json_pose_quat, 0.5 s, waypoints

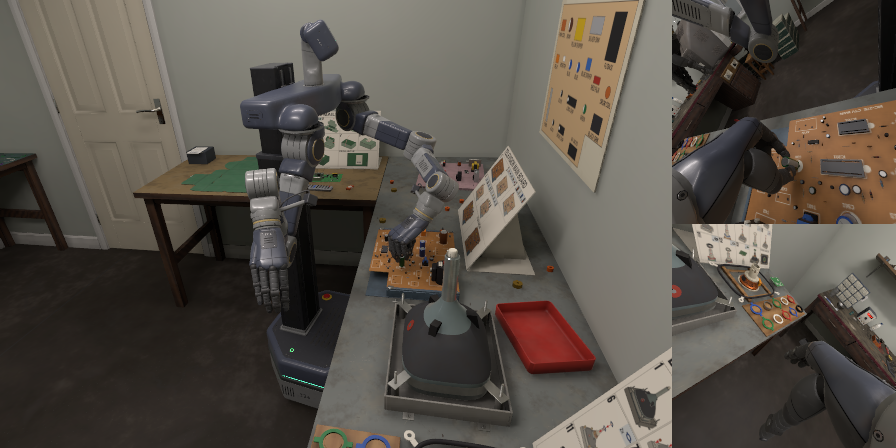R 201 -602 918, 0 0 -100, 50 -86 0, 96, tips 15 -12 123, 21 106 124, 4 106 125, -13 107 122, -28 104 102. L 379 -227 806, 1 -1 -100, 77 64 1, 4, tips 16 -33 124, 16 -58 125, 7 -45 62, -10 -43 56, -22 -42 51. Base. Camera 607 -1210 1443, -36 81 -46, 93 37 -6
{"right": {"position": [0.201, -0.602, 0.918], "rotation": [0.001, -0.966, -0.260, -0.001], "gripper": 0.096, "thumb": [0.015, -0.012, 0.123], "index": [0.021, 0.106, 0.124], "middle": [0.004, 0.106, 0.125], "ring": [-0.013, 0.107, 0.122], "little": [-0.028, 0.104, 0.102]}, "left": {"position": [0.379, -0.227, 0.806], "rotation": [0.007, 0.423, 0.906, 0.000], "gripper": 0.004, "thumb": [0.016, -0.033, 0.124], "index": [0.016, -0.058, 0.125], "middle": [0.007, -0.045, 0.062], "ring": [-0.010, -0.043, 0.056], "little": [-0.022, -0.042, 0.051]}, "base": [0.000, 0.000, 0.000]}

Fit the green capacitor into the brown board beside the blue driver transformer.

{"right": {"rotation": [0.000, -0.966, -0.260, -0.001]}, "left": {"position": [0.379, -0.227, 0.802], "rotation": [0.007, 0.422, 0.906, 0.000], "gripper": 0.000, "thumb": [0.016, -0.045, 0.121], "index": [0.018, -0.046, 0.121], "ring": [-0.011, -0.043, 0.056], "little": [-0.021, -0.041, 0.051]}}
